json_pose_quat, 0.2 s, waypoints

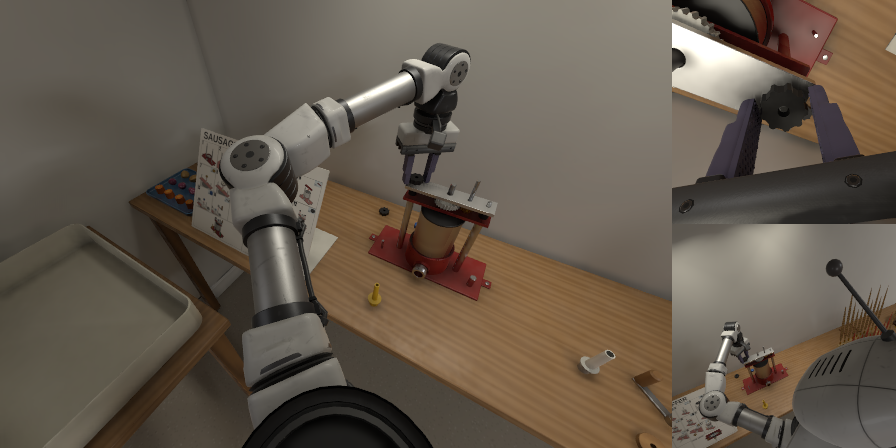R 772 -176 250, -1 0 -100, -13 99 1, 38. Base. Camera 251 1 615, 71 1 -70, 1 -100 0
{"arm": {"position": [0.772, -0.176, 0.250], "rotation": [0.004, 0.063, -0.998, -0.003], "gripper": 0.038}, "base": [0.000, 0.000, 0.000]}

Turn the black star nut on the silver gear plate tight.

{"arm": {"position": [0.772, -0.176, 0.256], "gripper": 0.044}}
